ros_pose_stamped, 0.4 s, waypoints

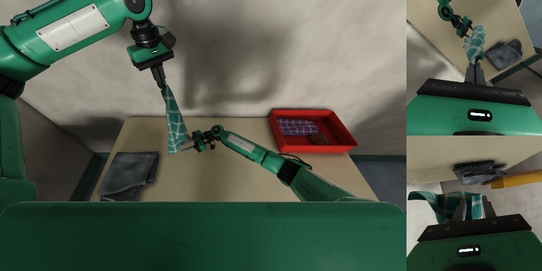R 516 111 157, -21 91 -36, -98 -22 0, 38. L 539 141 539, -2 -5 -100, -65 76 -3, 3. Base. Head 0 54. Camera 129 1 816, 58 0 -82, 0 -100 0
right_pose: {position: {x: 0.5165, y: 0.1112, z: 0.1565}, orientation: {x: -0.644, y: 0.514, z: 0.443, w: 0.353}}
right_gripper: {position: 0.0384}
left_pose: {position: {x: 0.5393, y: 0.1407, z: 0.5386}, orientation: {x: 0.344, y: -0.939, z: 0.021, w: 0.016}}
left_gripper: {position: 0.0030}
base: {forward: 0.0000, left: 0.0000, turn_left: 0.000}
head: {pan: 0.001, tilt: 0.951}

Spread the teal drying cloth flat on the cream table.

right_pose: {position: {x: 0.5125, y: 0.1272, z: 0.1505}, orientation: {x: -0.641, y: 0.519, z: 0.439, w: 0.355}}
left_pose: {position: {x: 0.5395, y: 0.1402, z: 0.5386}, orientation: {x: 0.343, y: -0.939, z: 0.021, w: 0.016}}
left_gripper: {position: 0.0019}
base: {forward: -0.0001, left: -0.0006, turn_left: 0.001}
head: {pan: -0.002, tilt: 0.952}
